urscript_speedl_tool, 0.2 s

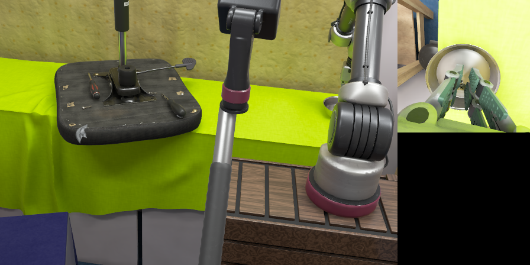R 588 762 1487, 1 100 5, -96 0 28, 14. Camera 830, 3 53 85, 100 -6 0

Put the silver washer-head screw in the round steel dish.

speedl(in_tool([-0.006, 0.003, 0.025, 0.00, 0.00, 0.00]), a=5)
rq_move(254)
